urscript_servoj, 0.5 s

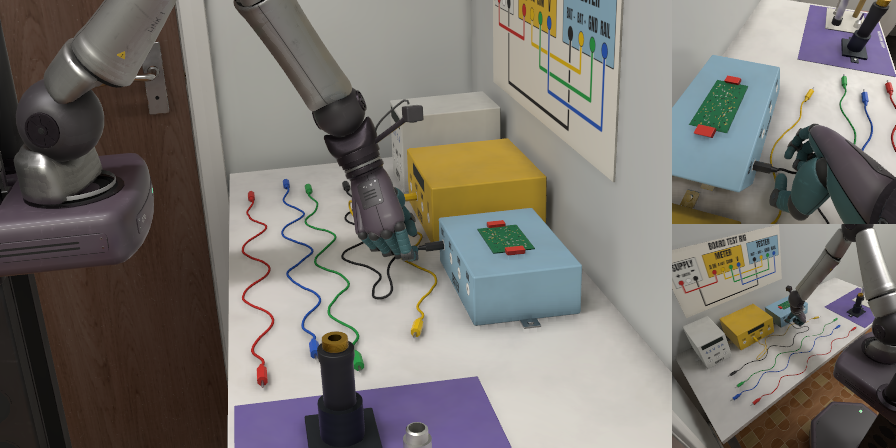R joints 16 45 30 111 100 -40 4, 547 13 48, 47 30 -83, -12 -91 -40, 12, tips 18 28 106, 18 66 107, 6 43 74, -10 40 66, -21 39 59. Torso joints 685. Base. Camera 342 -1234 608, 6 92 -38, 99 -10 -7
servoj([0.2785, 0.7785, 0.5190, 1.9425, 1.7395, -0.6897, 0.0700])
rq_move(224)
set_thumb([0.018, 0.028, 0.106])
set_index([0.018, 0.066, 0.107])
set_middle([0.006, 0.043, 0.074])
set_ring([-0.010, 0.040, 0.066])
set_little([-0.021, 0.039, 0.059])
set_torso([0.685])
set_base([0.000, 0.000, 0.0000])

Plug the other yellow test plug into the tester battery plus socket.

servoj([0.2104, 0.6833, 0.4850, 2.0083, 1.7973, -0.8256, 0.4350])
rq_move(223)
set_thumb([0.017, 0.028, 0.106])
set_middle([0.006, 0.044, 0.073])
set_base([0.000, 0.000, -0.0001])
